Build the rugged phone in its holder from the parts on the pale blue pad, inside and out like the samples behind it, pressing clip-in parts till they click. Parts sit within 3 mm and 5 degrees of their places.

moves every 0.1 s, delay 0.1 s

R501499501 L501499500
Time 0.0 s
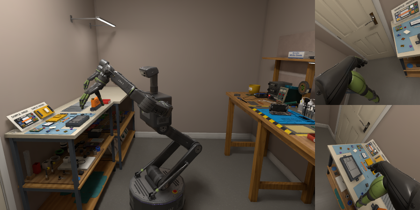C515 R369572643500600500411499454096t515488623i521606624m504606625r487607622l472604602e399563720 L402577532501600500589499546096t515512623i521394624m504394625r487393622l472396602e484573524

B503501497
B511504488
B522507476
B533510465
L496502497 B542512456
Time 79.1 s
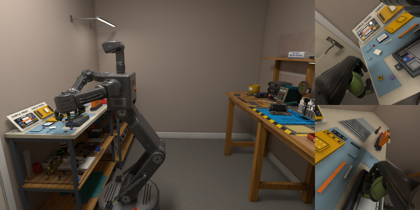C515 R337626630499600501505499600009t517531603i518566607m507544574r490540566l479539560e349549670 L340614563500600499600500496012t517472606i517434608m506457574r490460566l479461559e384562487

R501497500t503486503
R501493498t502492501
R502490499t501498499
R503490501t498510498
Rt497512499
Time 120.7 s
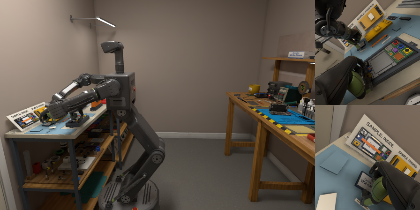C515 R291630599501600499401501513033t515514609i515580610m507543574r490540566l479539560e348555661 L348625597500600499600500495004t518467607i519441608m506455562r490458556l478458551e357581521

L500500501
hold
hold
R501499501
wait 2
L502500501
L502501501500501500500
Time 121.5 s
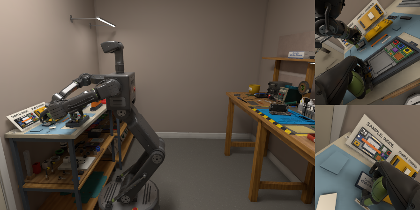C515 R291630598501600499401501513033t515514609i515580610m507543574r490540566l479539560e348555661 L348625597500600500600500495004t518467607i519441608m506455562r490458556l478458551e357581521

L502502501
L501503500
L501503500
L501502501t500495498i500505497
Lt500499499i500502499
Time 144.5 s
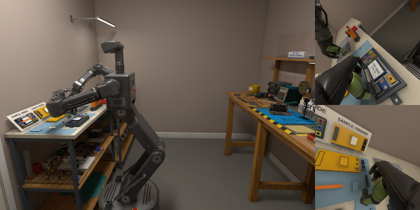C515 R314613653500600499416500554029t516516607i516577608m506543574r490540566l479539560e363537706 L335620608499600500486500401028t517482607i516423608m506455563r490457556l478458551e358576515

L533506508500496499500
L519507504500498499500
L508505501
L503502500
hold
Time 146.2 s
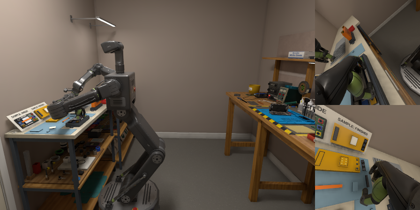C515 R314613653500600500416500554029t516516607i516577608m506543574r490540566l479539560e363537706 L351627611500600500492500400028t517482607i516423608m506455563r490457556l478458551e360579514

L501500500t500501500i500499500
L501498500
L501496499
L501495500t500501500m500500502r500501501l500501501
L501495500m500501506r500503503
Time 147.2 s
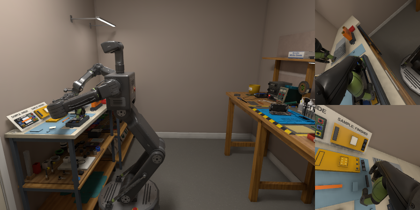C515 R314613653500600499416500554029t516516607i516577608m506543574r490540566l479539560e363537706 L351626612500600500492500400029t516484607i516422608m506456572r490460561l479460555e360578514

Lr500500502
L501497499m500500501r500500502l501500502
L500490498r500500502
R501499499500499500500t500505500i500494500 L499482494r500500502
R501499494500496500500t501512499i501488500 L496474480
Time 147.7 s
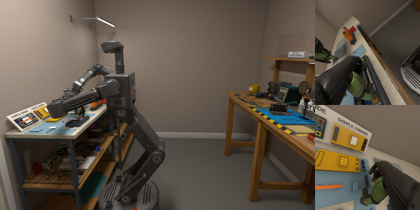C515 R314613653500600499416500554029t516516607i516577608m506543574r490540566l479539560e363537706 L350624611500600500492500400029t516484607i516422608m506456574r490460564l479461559e360577513

R500500486500493500500i501488500 L493470466r500500501
R500502474500487500500t501509500i501490500 L489475453
R499505465500482500500 L487483444500499500500e531486463
R498510462500479500500t501503500 L486491441e535489464
R498515461500479500500t500497500 L486497444e533493471
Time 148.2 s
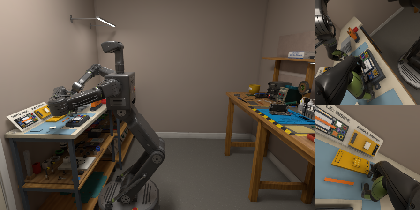C515 R313615641500600500406500533009t517530607i518563608m506543574r490540566l479539560e360538702 L345611588500600500493500400029t516484607i516422608m506456574r490460566l479461560e370570498

R499522466500481500500t500498499i501496499m500500498r500500498l500500499 L489503456
R499527472499484501500t500501500i500499500m500501500r500500499l500499500 L493506470
R500525484499490501500t500502499i500498499m500500499l500500499 L497506485499499500500
R501519494499496500500t500504500i499501500m500500501r500500501l500500501 L499504495
R502512499t500501499i500499499l500501500 L501502500
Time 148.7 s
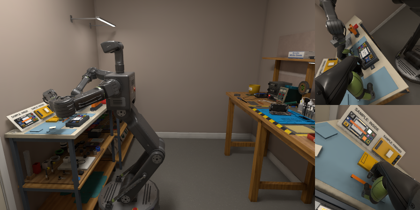C515 R312627626500600500400500505007t517530606i518561607m506544573r490540565l479539559e354545693 L340613570500600500494500400029t516484607i516422608m506456574r490460566l479461560e383568488

R501506500t500502501i500501501l500500501 L501500501500500500500
hold
R501499500500499501500 L501499501
hold
R501499502500500500500
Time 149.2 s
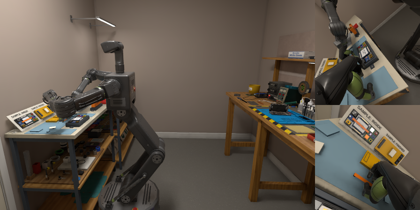C515 R312630625500600500400500504005t517532607i518562608m506543574r490540566l478539560e353548692 L340614570500600500494500400029t516484607i516422608m506456574r490460566l479461560e383568488

R501499502
hold
L501499501
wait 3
L501499502
R501499502
hold
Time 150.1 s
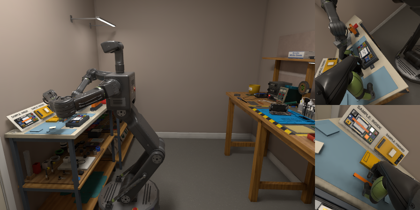C515 R312630625500600500400500504005t517532607i518562608m506543574r490540566l478539560e353548692 L340614570501600500494500400029t516484607i516422608m506456574r490460566l479461560e383568488

hold
hold
R501501501 L501499501
R500504501
R500505501
R501503501
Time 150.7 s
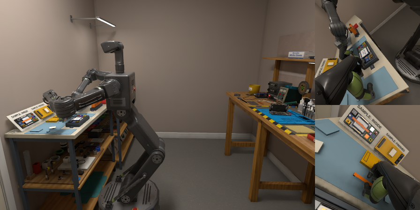C515 R312631626500600500400500504005t517532607i518562608m506543574r490540566l478539560e353549692 L340614570500600500494500400029t516484607i516422608m506456574r490460566l479461560e383568488

hold
R501500501
Rt500504500i500495500
hold
Rt500504499i500494499
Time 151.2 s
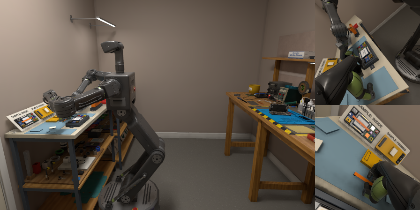C515 R312632626500600500400500504003t517534607i518560608m506543574r490540566l478539560e353549692 L340614570500600500494500400029t516484607i516422608m506456574r490460566l479461560e383568488

Ri501494499
Ri500497500
Rt500499499i500498499r500500499l501500499
Rm500500497r500500497l501500497
Rt501501499i501497499
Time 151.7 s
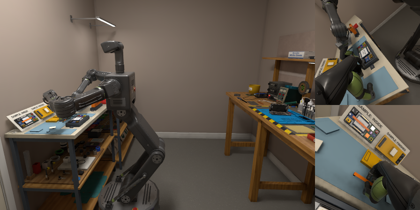C515 R312632626500600500400500504000t517535606i519555608m506543574r490540566l479539559e353549692 L340614570500600500494500400029t516484607i516422608m506456574r490460566l479461560e383568488

Rt501502499m500500497r500500497
Rm500500497r500501498l500501498
Rr500501498
R501499501
R501496501l500500499
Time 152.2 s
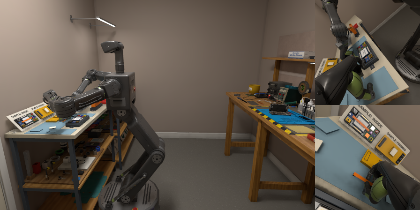C515 R312632626500600500400500504000t518535606i519555608m506543569r490541562l479540556e353549692 L340614570500600500494500400029t516484607i516422608m506456574r490460566l479461560e383568488

R502492501
R504486500
R509480497
R522476490
R537476483500501500500
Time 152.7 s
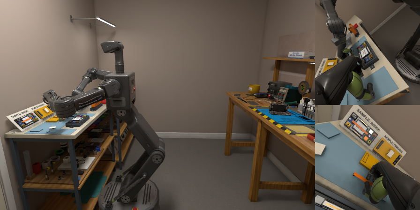C515 R315626625500600500400500505000t518535606i519555608m506543569r490541561l479540555e354546693 L340614570501600500494500400029t516484607i516422608m506456574r490460566l479461560e383568488

R548483477e496487480
R552492476500501500500
R543500480
R530504487500501499500
R517506493
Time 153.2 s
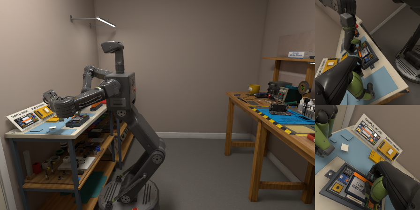C515 R338621613500600500400500506000t518535606i519555608m506543569r490541561l479540555e352541683 L340614570500600500494500400029t516484607i516422608m506456574r490460566l479461560e383569488

R508505498
R503503500
hold
R501499501
hold
hold
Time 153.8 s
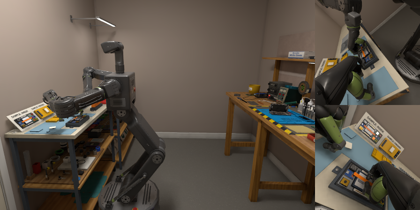C515 R341623612501600500400501507000t518535606i519555608m506543569r490541561l479540555e351543679 L340614570500600500494500400029t516484607i516422608m506456574r490460566l479461560e383569488

R500501501500498500500
R500503501500497500500
R501504501
R501504501
R501504500
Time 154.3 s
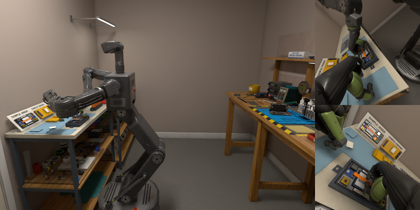C515 R341624612501600500400501504000t518535606i519555608m506543569r490541561l479540555e351544680 L340614570500600500494500400029t516484607i516422608m506456574r490460566l479461560e383569488

R501503500t501501500
Rt500501500i500499500
R501499501t500499500i500501500
Rt500496500i500504500
Rt500496501i500505500
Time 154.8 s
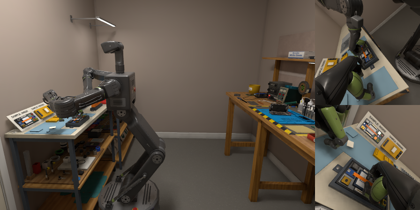C515 R341625612501600500400501504000t518534606i519554608m506543569r490541561l479540555e350545679 L340614570500600500494500400029t516484607i516422608m506456574r490460566l479461560e383569488

Rt500497500i499506500m500500501l500500501
Rt500501500
hold
R501497501
R501496501
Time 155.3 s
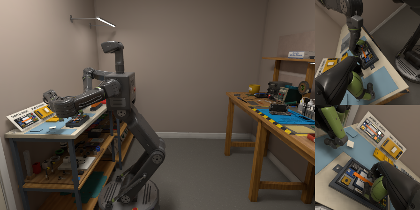C515 R341625612501600500400501504005t517532606i518561608m506543570r490541561l478540556e350545679 L340614570500600500494500400029t516484607i516422608m506456574r490460566l479461560e383569488

R501495501m500500501r500500502l500500501
Rm500500503l500500502
Rm500500504r500499503l501499503
Rr500500502
Rr500500502l500500501
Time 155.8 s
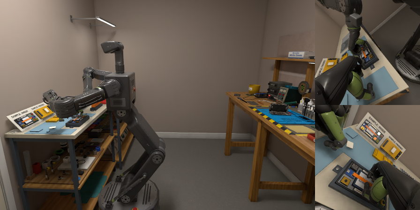C515 R341624612501600500400501504005t517533606i518561608m506543573r490540564l479539558e351544680 L340614570500600500494500400029t516484607i516422608m506456574r490460566l479461560e383569488

Rl500500501
Rr500500501
R500499501500500501500
R495497500500500505500m500500501
R491496499500500509500
R493498500501500507500
R498501500
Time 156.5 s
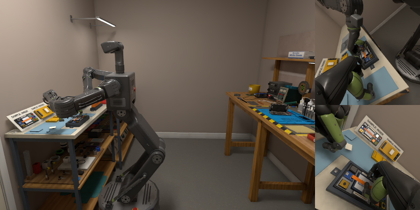C515 R339623612494600500400494504005t517533606i518561608m506543574r490540566l479539560e350544678 L340614570500600500494500400029t516484607i516422608m506456574r490460566l479461560e383569488

R501504501
R502505501
R502505501
R502506501
R502507501
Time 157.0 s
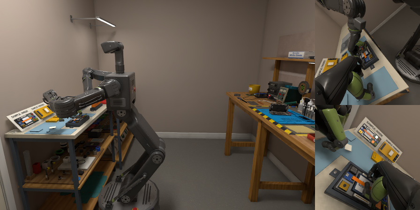C515 R338625611492600500400492504004t517534605i518561608m506543574r490540566l479539560e350545677 L340614570500600500494500400029t516484607i516422608m506456574r490460566l479461560e383569488

R501508502t501498503
R500508502500500500500
R500507502
Rt502497505
Rt502496506i499499500
hold
Rt502495507
